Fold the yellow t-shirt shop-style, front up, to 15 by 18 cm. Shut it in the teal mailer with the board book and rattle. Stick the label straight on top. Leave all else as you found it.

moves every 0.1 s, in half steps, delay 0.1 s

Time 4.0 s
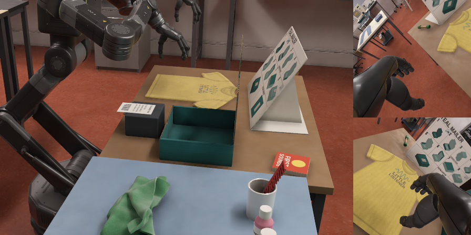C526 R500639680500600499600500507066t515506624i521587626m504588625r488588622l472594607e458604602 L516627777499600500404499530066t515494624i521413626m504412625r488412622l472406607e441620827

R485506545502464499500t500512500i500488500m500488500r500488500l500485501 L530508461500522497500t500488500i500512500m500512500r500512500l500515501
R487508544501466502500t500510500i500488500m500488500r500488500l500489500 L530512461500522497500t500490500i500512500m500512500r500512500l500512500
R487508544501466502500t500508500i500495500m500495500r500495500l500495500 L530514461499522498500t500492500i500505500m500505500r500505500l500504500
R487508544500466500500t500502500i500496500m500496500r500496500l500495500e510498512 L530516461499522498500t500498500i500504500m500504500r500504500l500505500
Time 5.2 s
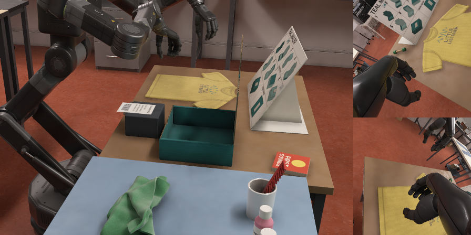C526 R493647708500600500569500573032t515523624i521570626m504570625r488571622l472573609e464606611 L535640753500600500429500571032t515477624i521430626m504430625r488429622l473427609e461625810

R490518536502466499500 L527530460499522498500
R490520536502468499500 L527534460499522498500
R490526536502468499500 L525538462500522500500
R491538533500468500500 L525550462500520500500
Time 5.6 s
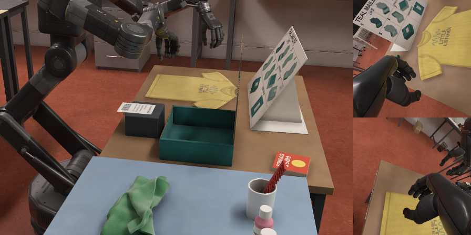C526 R491652716500600500549500587032t515523624i521570626m504570625r488571622l472573609e466607616 L541647745500600500442500581032t515477624i521430626m504430625r488429622l473427609e467627803

R491550530500468500500 L525564462499520498500
R490558529500470500500 L524574463500520497500
R493556526502474499500e503516526 L522570467502518499500
R494546521502480499500 L516558472502514499500
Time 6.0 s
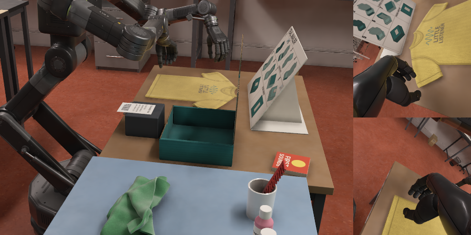C526 R490663722500600499528501596032t515523624i521570626m504570625r488571622l472573609e467610622 L547661738500600500454500589032t515477624i521430626m504430625r488429622l473427609e471629794

R496534514500484500500 L511542478499510498500
R495518507 L506524488
L502506496
R499498498
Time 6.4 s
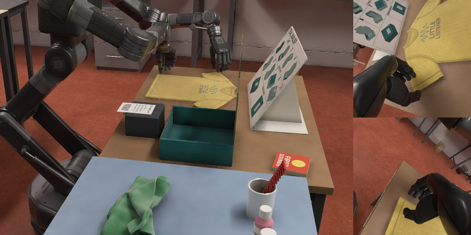C526 R489669725500600499519501598032t515523624i521570626m504570625r488571622l472573609e468612626 L550669734500600500460500592032t515477624i521430626m504430625r488429622l473427609e473630788

R499498498
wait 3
R496496498 L496494498
hold
hold
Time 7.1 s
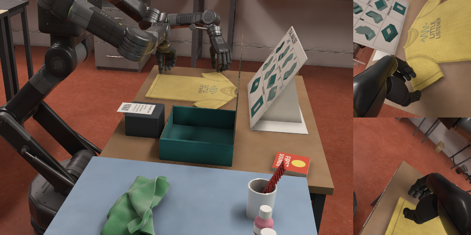C526 R489669725500600499519501598032t515523624i521570626m504570625r488571622l472573609e468613626 L550669734500600500460500591032t515477624i521430626m504430625r488429622l473427609e472630788

hold
hold
R497502497 L499502498
R497506497 L499506498
R497510497 L497510497
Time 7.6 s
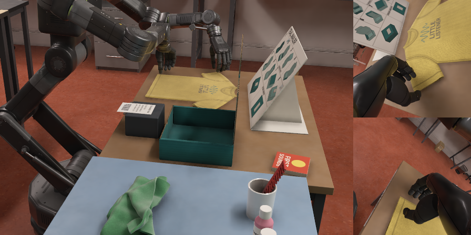C526 R489669725500600499520501598032t515523624i521570626m504570625r488571622l472573609e467613626 L550669734500600500460500591032t515477624i521430626m504430625r488429622l473427609e472630788

R499510498 L497510497
R499510498 L497510497
R497510497 L499508498
R497510497503498500500 L499508498
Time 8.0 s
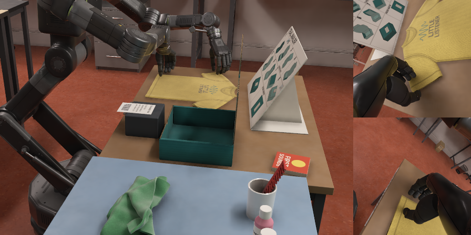C526 R489672725500600499520501598032t515523624i521570626m504570625r488571622l472573609e467614626 L549672734500600500460500591032t515477624i521430626m504430625r488429622l473427609e472631787

R497510497 L499510498
R497510497 L497510497
R499498498 L497498500i500499500
hold
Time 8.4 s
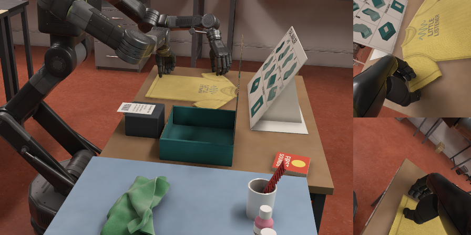C526 R489673724500600500519500598032t515523624i521570626m504570625r488571622l472573609e466615626 L549673734500600499460501591031t515477624i521431625m504430625r488429622l473427609e472631787

Li500498500
Lm500499500
Rt500501500
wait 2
R497500500 L499500498
R497502500 L499502498
R497504500
L497504500
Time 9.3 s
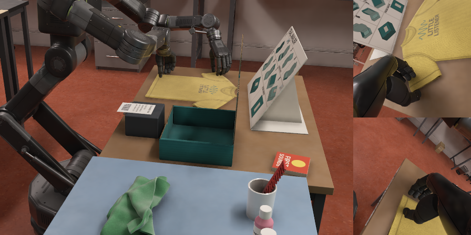C526 R489673725500600500519500598032t515523624i521570626m504570625r488571622l472573609e466615626 L549673734500600499460501591032t515477624i521430625m504430625r488429622l473427609e472631787

Rt500501500
L499504498503500500500
Li501499501m500499501
R499504498
L497506500
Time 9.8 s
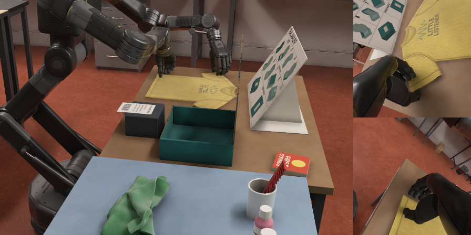C526 R489673725500600500519500598032t515523624i521570626m504570625r488571622l472573609e466615626 L550673734500600500460500592032t515477624i521431625m504430625r488429622l473427609e472631787

Li500498501
hold
Li500497501m499499501
Li500497500
Rt501505500i500494500m500495500r500495500l500495500 Lt500495500i500506500m500505500r500505500l500505500
L498506501m500506500
Rt500505500i500494500m500495500r500495500l500495500 Lt500495500r500505500l500505500
Rt500505500i500494500m500495500r500495500l500495500 L497506503t500495500i500507500m500506500r500505500l500505500
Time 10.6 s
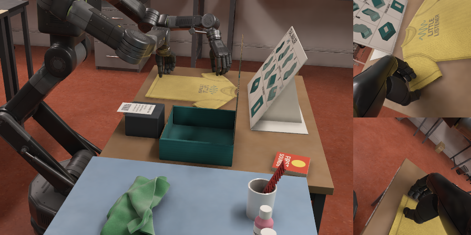C526 R489673724500600500519500598025t515526624i521565626m504566625r488567622l472569609e466615626 L550673734501600500460501592024t515473624i521435626m504434626r488433622l472431609e472631787

Rt500505500i500494500m500495500r500495500l500495500 Lt500495500i500506500m500505500r500505500l500505500
Rt500505500i500494500m500495500r500495500l500495500 Li500507500m500506500r500505500l500505500
Rt500505500i500494500m500495500r500494500l500495500 Lt500495500i500507500m500506500r500505500l500505500
Rt500505500i500494500m500495500r500495500l500495500 Lt500495500i500507500m500505500r500505500l500505500
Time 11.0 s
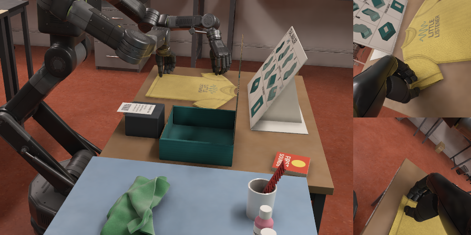C526 R489673724500600500519500598016t515529625i521559626m504561625r488562622l472564609e466615626 L550673734500600500460500592013t515469625i521441626m504440625r488438622l472436609e472631787

R499504498t500506500i500493500m500495500r500494500l500495500 Lt500495500i500507500m500506500r500505500l500505500
Rt500506500i500493499m500494500r500494500l500495500 Lt500495500i500507499m500506500r500505500l500505500
Rt501507499i500493498m500494499r500494500l500495500 Lt500495500i500507498m500506500r500505500l500505500
Rt501507499i500494498m500494499r500494500l501494500 Lt500494500m500506500r500505500l500505500
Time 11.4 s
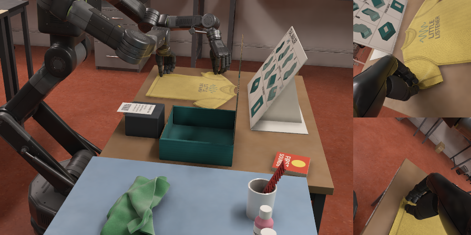C526 R489673724500600500519500598006t514533625i521552626m504555626r488555622l472558609e466615626 L550673734500600500460500591001t515464625i521448626m504447626r488444622l472442609e472631787

Rt501507500m500495500r500494500l501494500 Lt500493499m500505500r500506500l500506500
Rt501502499m500495500l501494500 Lt500491499r500506500l501506500
Rt501509497i499497499m500499499 Lt501489497m500502499
R499504498t503526490i498488495m501494496 Lt503475490i498510496m501506497
